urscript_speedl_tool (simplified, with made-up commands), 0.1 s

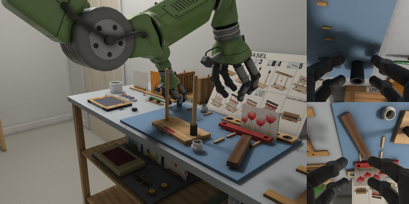R 216 170 647, 28 94 20, -58 0 81, 30, tips 18 -23 146, 18 23 147, -18 23 146, -18 -23 146. L 101 339 1133, 32 91 28, -66 0 75, 38, tips 19 27 146, 18 -27 146, -18 -27 147, -18 27 146. Base. Camera 381, -1 29 96, 100 2 0

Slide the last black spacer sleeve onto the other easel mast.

right: speedl(in_tool([0.000, 0.000, 0.000, 0.00, 0.00, 0.00]), a=5)
right: rq_move(194)
right: set_thumb([0.000, 0.000, 0.000])
right: set_index([0.000, 0.000, 0.000])
right: set_middle([0.000, 0.000, 0.000])
right: set_ring([0.000, 0.000, 0.000])
left: speedl(in_tool([0.006, -0.002, 0.017, 0.00, 0.00, 0.00]), a=5)
left: rq_move(178)
left: set_thumb([0.000, 0.000, 0.000])
left: set_index([0.000, 0.000, 0.000])
left: set_middle([0.000, 0.000, 0.000])
left: set_ring([0.000, 0.000, 0.000])
set_base([0.000, 0.000, 0.00])
